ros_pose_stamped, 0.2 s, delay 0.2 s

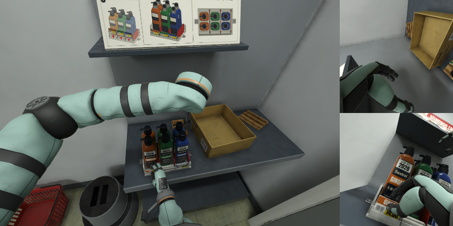R 381 -2 868, 72 30 -62, 69 -21 69, 13, tips 12 26 104, 18 52 105, 4 52 106. L 487 -163 1171, 76 22 -61, -29 96 -2, 63, tips 13 -2 105, 17 -78 105, 3 -77 105. Base. Head -11 38. Camera 113 -18 1438, 73 -15 -67, -19 -98 1
right_pose: {position: {x: 0.3812, y: -0.0020, z: 0.8678}, orientation: {x: 0.662, y: 0.610, z: 0.409, w: 0.148}}
right_gripper: {position: 0.0132}
right_thumb: {thumb_x: 0.0124, thumb_y: 0.0263, thumb_z: 0.1041}
right_index: {index_x: 0.0177, index_y: 0.0522, index_z: 0.1055}
right_middle: {middle_x: 0.0038, middle_y: 0.0521, middle_z: 0.1055}
left_pose: {position: {x: 0.4870, y: -0.1626, z: 1.1705}, orientation: {x: -0.136, y: 0.886, z: 0.057, w: 0.439}}
left_gripper: {position: 0.0632}
left_thumb: {thumb_x: 0.0129, thumb_y: -0.0015, thumb_z: 0.1047}
left_index: {index_x: 0.0174, index_y: -0.0776, index_z: 0.1053}
left_middle: {middle_x: 0.0030, middle_y: -0.0771, middle_z: 0.1055}
base: {forward: 0.0000, left: 0.0000, turn_left: 0.000}
head: {pan: -0.196, tilt: 0.660}

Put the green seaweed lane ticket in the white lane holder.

right_pose: {position: {x: 0.3629, y: -0.0371, z: 0.8940}, orientation: {x: 0.638, y: 0.648, z: 0.393, w: 0.140}}
right_gripper: {position: 0.0183}
right_thumb: {thumb_x: 0.0124, thumb_y: 0.0237, thumb_z: 0.1051}
right_index: {index_x: 0.0175, index_y: 0.0549, index_z: 0.1055}
right_middle: {middle_x: 0.0038, middle_y: 0.0549, middle_z: 0.1055}
left_pose: {position: {x: 0.4867, y: -0.1622, z: 1.1707}, orientation: {x: -0.136, y: 0.886, z: 0.057, w: 0.439}}
left_gripper: {position: 0.0634}
left_thumb: {thumb_x: 0.0130, thumb_y: -0.0019, thumb_z: 0.1046}
left_index: {index_x: 0.0173, index_y: -0.0777, index_z: 0.1053}
left_middle: {middle_x: 0.0030, middle_y: -0.0780, middle_z: 0.1055}
